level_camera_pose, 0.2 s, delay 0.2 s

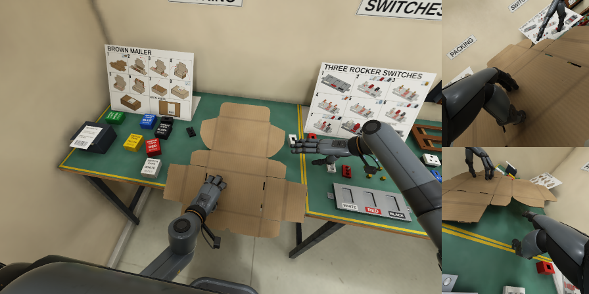R 358 633 424, -10 99 5, -87 -11 48, 75, tips 21 57 116, 33 143 96, 6 153 102, -22 144 97. L -10 675 314, 21 87 45, -33 50 -80, 56, tips 16 -15 123, 27 -84 125, 6 -92 123, -16 -88 121. Base. Head 10 52. Camera 1515, 0 78 62, 100 0 0
R590658356490599505413489548075t500500500i500500500m500500500r500500500 L498669328521587545467550420056t500500500i500500500m500500500r500500500 B500500500 E500500

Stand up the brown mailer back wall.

R576668362487599506411485544075m500500501 L497672331521588542467547418062t501507501i500497500m500505501
